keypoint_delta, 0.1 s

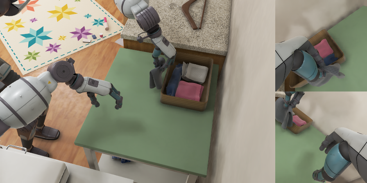R -136 902 709, 17 98 -1, 98 -17 -10, 70, tips 21 13 153, 30 103 155, 5 103 155. L 105 908 941, -17 98 5, -94 -17 29, 4, tips 20 -42 154, 29 -66 154, 7 -66 154. Camera 1079, 0 76 65, 100 1 0

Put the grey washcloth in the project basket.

R500500500496500500505498499t500500500i500500500m500500500 L513511497503501499495499501t504474491i500514494m500507497
